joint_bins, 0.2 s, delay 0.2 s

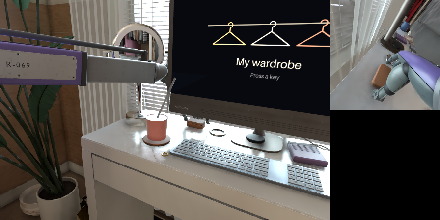R joints 62 83 238 -38 -67 88, 333 -746 28, 9 -14 -99, -73 -69 3, 55, tips 15 -4 122, 16 97 120, 6 36 86, -9 31 79, -18 33 71. Torso joints 591. Camera -445 -394 335, 92 -25 -30, -26 -97 2

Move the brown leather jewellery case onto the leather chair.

128 128 128 128 128 128 152 128 128 128 128 128 128 128 128 128 128 128 128 128 128 128 128
